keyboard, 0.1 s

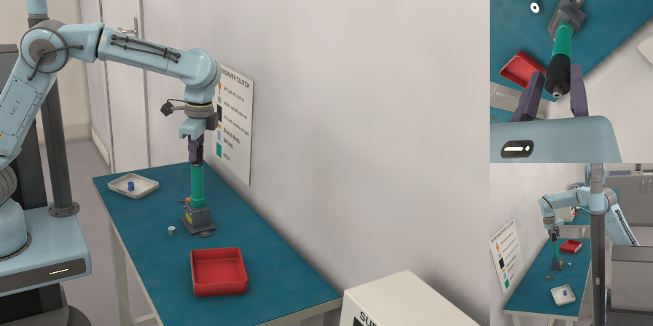R -96 466 1107, -1 100 1, 27 0 96, 37. Base. Camera 669, 1 41 91, 100 -3 0

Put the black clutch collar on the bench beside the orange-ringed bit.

> d2 s1 e12
